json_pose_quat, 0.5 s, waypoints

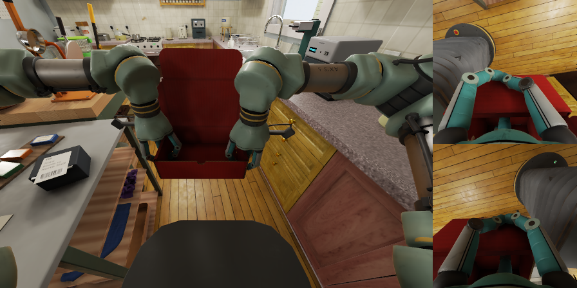R 381 -81 961, 0 0 -100, -84 54 0, 2, tips 0 -5 144, 5 3 145, -13 9 146. L 412 163 960, -2 0 -100, 87 49 -1, 8, tips 0 -4 144, 9 -6 141, -18 -11 143. Base. Head 0 42. Camera 107 0 1284, 74 0 -67, 0 -100 0
{"right": {"position": [0.381, -0.081, 0.961], "rotation": [0.001, 0.478, -0.878, 0.001], "gripper": 0.002, "thumb": [0.000, -0.005, 0.144], "index": [0.005, 0.003, 0.145], "middle": [-0.013, 0.009, 0.146]}, "left": {"position": [0.412, 0.163, 0.960], "rotation": [0.007, -0.507, -0.862, 0.003], "gripper": 0.008, "thumb": [0.000, -0.004, 0.144], "index": [0.009, -0.006, 0.141], "middle": [-0.018, -0.011, 0.143]}, "base": [0.000, 0.000, 0.000], "head": [0.000, 0.734]}

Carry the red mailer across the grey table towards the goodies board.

{"right": {"position": [0.382, -0.079, 0.961], "rotation": [-0.001, 0.482, -0.876, -0.001], "gripper": 0.028, "thumb": [0.000, 0.017, 0.128], "index": [-0.025, -0.015, 0.117], "middle": [0.017, -0.011, 0.120]}, "left": {"position": [0.412, 0.162, 0.961], "rotation": [0.006, -0.501, -0.866, 0.003], "gripper": 0.014, "thumb": [0.000, -0.026, 0.127], "index": [-0.012, 0.007, 0.125], "middle": [0.004, 0.003, 0.128]}, "base": [0.122, -0.012, 0.214], "head": [0.011, 0.731]}
